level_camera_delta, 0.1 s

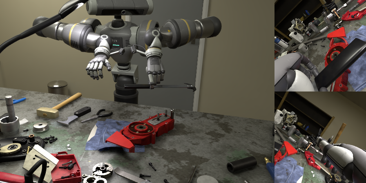R -130 282 898, 9 90 -43, -18 -41 -89, 0, tips 54 80 67, 19 67 88, 4 71 93, -11 66 89, -26 58 76. L 57 302 874, 1 100 0, -5 1 100, 12, tips 15 -24 90, 14 -58 91, 5 -38 52, -9 -36 47, -18 -35 42. Camera 445, 0 34 94, 100 -1 0

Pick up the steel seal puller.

R508518487495499499500t500500500i500500500m500500500r500500500l500500501 L484496506500514500488t500486494i502514494m500500500r500500500l500500500
